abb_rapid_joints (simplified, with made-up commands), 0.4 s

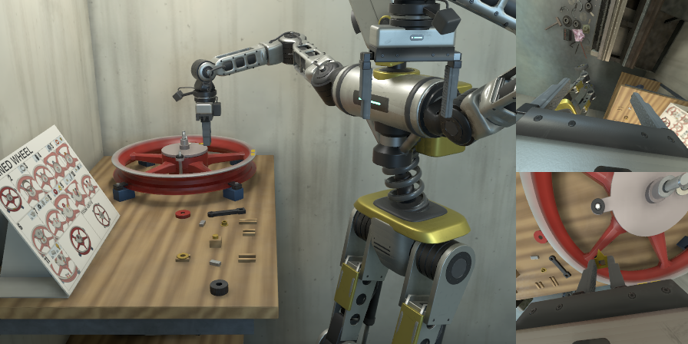R joints 51 110 -60 104 -80 80 27, 274 -540 165, 0 1 -100, -50 -87 0, 21. L joints 161 60 -126 95 -56 115 -85, 340 351 433, 0 0 -100, 89 -46 0, 110. Torso joints 467. Base. Camera 930 961 616, -46 -83 -32, -87 49 -1
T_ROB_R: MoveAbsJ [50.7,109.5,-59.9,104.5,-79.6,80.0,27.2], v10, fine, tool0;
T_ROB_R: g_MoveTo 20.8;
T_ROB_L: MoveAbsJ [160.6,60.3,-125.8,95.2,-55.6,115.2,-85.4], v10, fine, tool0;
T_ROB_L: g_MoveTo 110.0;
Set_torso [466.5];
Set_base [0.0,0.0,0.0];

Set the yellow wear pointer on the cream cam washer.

T_ROB_R: MoveAbsJ [49.3,105.0,-53.9,81.3,-80.0,87.9,9.2], v300, fine, tool0;
T_ROB_R: g_MoveTo 0.0;
Set_base [0.1,0.0,0.0];
